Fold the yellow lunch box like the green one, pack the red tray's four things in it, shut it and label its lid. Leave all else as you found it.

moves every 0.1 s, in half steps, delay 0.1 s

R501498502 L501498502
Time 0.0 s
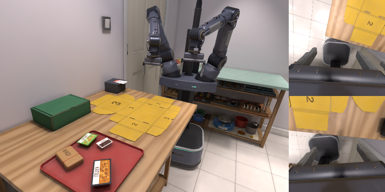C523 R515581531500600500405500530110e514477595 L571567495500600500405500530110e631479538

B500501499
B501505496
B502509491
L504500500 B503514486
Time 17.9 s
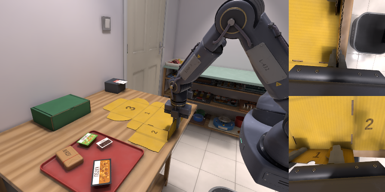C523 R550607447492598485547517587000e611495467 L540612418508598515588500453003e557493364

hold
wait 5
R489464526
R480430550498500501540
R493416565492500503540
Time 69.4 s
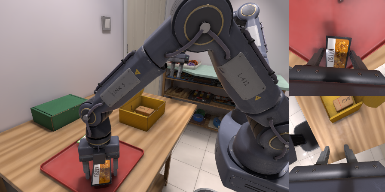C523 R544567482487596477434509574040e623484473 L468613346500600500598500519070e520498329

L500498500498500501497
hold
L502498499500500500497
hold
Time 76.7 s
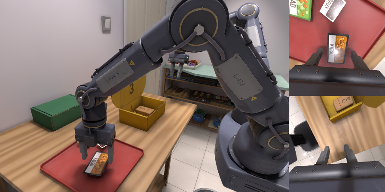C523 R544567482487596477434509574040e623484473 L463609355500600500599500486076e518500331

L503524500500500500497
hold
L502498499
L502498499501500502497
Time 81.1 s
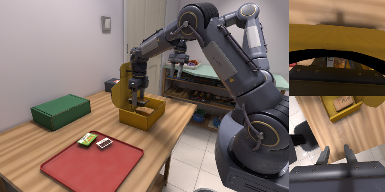C523 R544567482487596477434509574040e623484473 L493590436500600500548500588058e535497379

hold
hold
hold
L500538497
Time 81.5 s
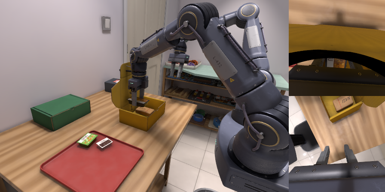C523 R544567482487596477434509574040e623484473 L493590436500600500548500588058e535497379

L500576497
L502594496
L502582499
L500562497
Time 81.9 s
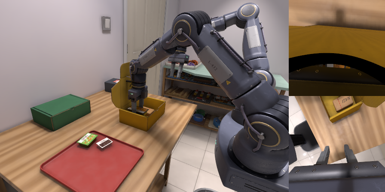C523 R544567482487596477434509574040e623484473 L493607436500600500548500588058e531504383

L500540497500498503509
L502516499
L503504498500500500500
L500498497
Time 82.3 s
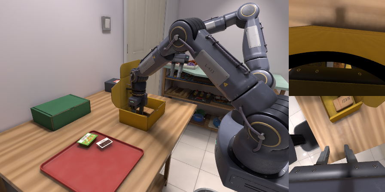C523 R544567482487596477434509574040e623483473 L493612435500600499548501588067e531506385

hold
hold
hold
L502456499
L500414497500500500527
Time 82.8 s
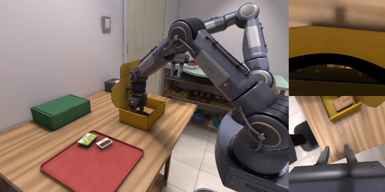C523 R544567482487596477434509574040e623484473 L493612435500600499548501588067e531505384

L500396490
L497406475500498500500
L488436444
L482468416500496500500
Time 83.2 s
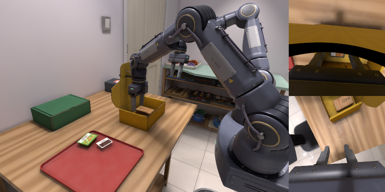C523 R544567482487596477434509574040e623484473 L492592432499600500547500588079e535495376

L478486399500494500500
L475490396
L471494400500496500500
L464496405500494500500
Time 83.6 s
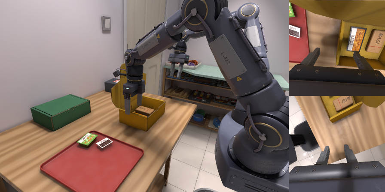C523 R544567482487596477434509574040e623484473 L486589410499600500544500590094e534489363

L449498411500492500500
L436502420499492498500
L424506437499492498500
L411510451500492500500
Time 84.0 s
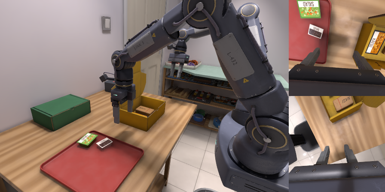C523 R544567482487596477434509574040e623484473 L475589394500600500540500592094e529491355

L408512464500494500500
L406514470498492501500
L404514474500492503500
L411512477501494502500
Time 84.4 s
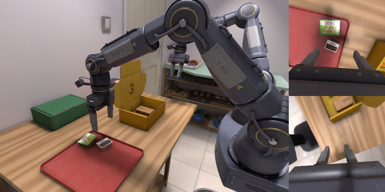C523 R544567482487596477434509574040e623484473 L455592387500600499534500594094e518502357

L444508484501496502500
hold
hold
hold
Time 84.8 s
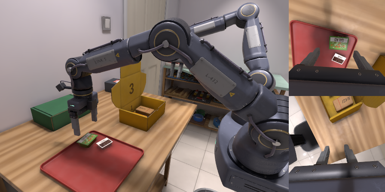C523 R544567482487596477434509574040e623483473 L445594384500600500532500595094e514508357

hold
hold
hold
L501496502
hold
